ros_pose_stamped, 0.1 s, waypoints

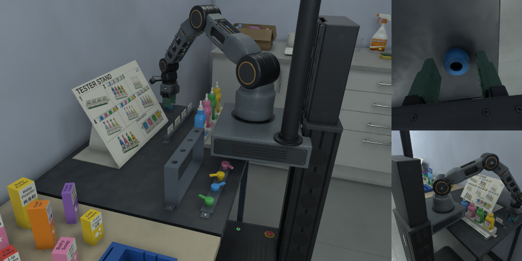R 478 -320 29, 0 0 -100, -13 -99 0, 49. Base. Camera 29 1121 609, 19 -88 -44, -97 -22 2
pose: {position: {x: 0.4779, y: -0.3203, z: 0.0288}, orientation: {x: -0.998, y: 0.063, z: -0.001, w: 0.001}}
gripper: {position: 0.0489}
base: {forward: 0.0000, left: 0.0000, turn_left: 0.000}

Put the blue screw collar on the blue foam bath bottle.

pose: {position: {x: 0.4775, y: -0.3193, z: 0.0194}, orientation: {x: -0.998, y: 0.064, z: 0.003, w: 0.000}}
